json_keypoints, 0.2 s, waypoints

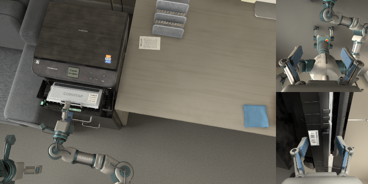R 725 -8 162, 97 -15 -20, 19 -3 98, 72. L 451 45 446, 0 0 -100, 0 -100 0, 96. Base. Camera 503 -342 1323, 25 0 -97, 2 -100 0
{"right": {"points": [608.8, 9.2, 185.4, 716.2, -6.9, 116.7, 734.1, -9.7, 206.9]}, "left": {"points": [451.4, 45.0, 566.4, 451.2, -12.9, 446.4, 451.2, 103.1, 446.4]}, "base": [0.0, 0.0, 0.000]}

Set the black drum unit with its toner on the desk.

{"right": {"points": [623.9, 5.7, 182.7, 735.2, -10.1, 133.6, 745.4, -11.5, 184.5]}, "left": {"points": [451.1, 45.0, 566.7, 450.9, -12.9, 446.7, 450.8, 103.1, 446.7]}, "base": [-0.1, 0.0, 0.000]}
